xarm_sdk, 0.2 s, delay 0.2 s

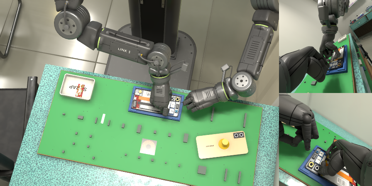R 415 158 36, 0 24 -97, 100 1 0, 14, tips 14 21 90, 14 59 91, 5 37 61, -8 34 54, -17 33 49. L 400 215 64, 16 -48 -86, -44 75 -50, 0, tips 17 -37 67, 14 -40 104, 5 -36 63, -8 -34 55, -19 -33 50. Base. Camera 871 203 1462, -32 -10 -94, -22 98 -3
right.set_servo_cartesian([414.7, 158.3, 36.1, 179.8, -13.9, 90.6])
right.set_gripper_position(151)
right.move_thumb(14.2, 21.0, 90.1)
right.move_index(14.0, 59.0, 91.4)
right.move_middle(5.4, 36.7, 61.1)
right.move_ring(-8.2, 33.6, 54.4)
right.move_little(-17.5, 32.9, 48.8)
left.set_servo_cartesian([400.1, 214.9, 63.9, -149.7, -5.1, -152.7])
left.set_gripper_position(0)
left.move_thumb(17.4, -36.8, 67.4)
left.move_index(14.5, -39.8, 104.5)
left.move_middle(4.8, -36.3, 62.8)
left.move_ring(-8.0, -33.9, 55.2)
left.move_little(-19.1, -32.7, 50.1)
base.move(0.0, 0.0, 0.0)

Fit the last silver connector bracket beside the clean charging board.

right.set_servo_cartesian([445.2, 80.7, 52.3, 179.8, -14.3, 91.1])
right.set_gripper_position(242)
right.move_thumb(13.5, 14.5, 91.1)
right.move_index(13.6, 63.5, 91.9)
right.move_middle(5.4, 36.7, 62.7)
right.move_ring(-8.2, 33.7, 54.7)
right.move_little(-17.5, 32.9, 49.8)
left.set_servo_cartesian([399.5, 214.5, 64.2, -149.7, -5.1, -152.7])
left.move_thumb(17.7, -37.2, 67.2)
left.move_index(14.3, -39.6, 104.7)
left.move_middle(4.8, -36.3, 62.7)
left.move_ring(-8.0, -33.9, 55.1)
left.move_little(-18.6, -32.4, 50.8)
